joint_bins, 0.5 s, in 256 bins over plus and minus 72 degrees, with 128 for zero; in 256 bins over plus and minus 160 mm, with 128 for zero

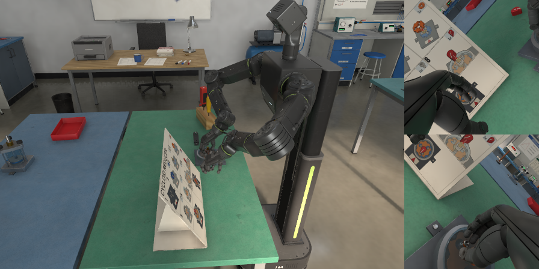R joints 66 26 -111 117 17 -77 99, 396 -12 55, 0 0 -100, 98 19 0, 14, tips 13 25 104, 20 53 105, 5 51 105, -8 35 49, -18 34 45. L joints 83 59 -126 132 13 -58 94, 396 185 89, 0 0 -100, -98 19 0, 42, tips 12 -12 104, 20 -67 105, 5 -67 105, -8 -34 55, -18 -33 50. Torso joints 795. Base. Camera 520 1141 854, -7 -86 -51, -100 8 0

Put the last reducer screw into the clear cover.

143 136 124 141 137 126 133 63 128 127 128 128 131 128 128 132 128 128 128 130 128 128 131 128 128 128 128 128 128 128 134 128 128 128 128 128 128 128 128 128 128 128 128 128 128 128 128 128 128 128
